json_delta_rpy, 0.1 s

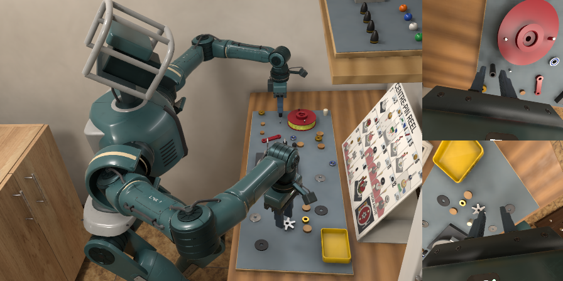R 445 -177 104, 0 0 -100, -51 -86 0, 33. L 431 424 55, -1 -1 -100, -1 -100 1, 30. Base. Camera 452 -965 976, -17 78 -60, 99 13 -11

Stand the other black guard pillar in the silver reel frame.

{"left": {"position": {"x": -0.1, "y": -0.1, "z": -0.6}, "rotation": {"roll": 0.0, "pitch": 0.0, "yaw": 0.2}, "grip": 0.07}}
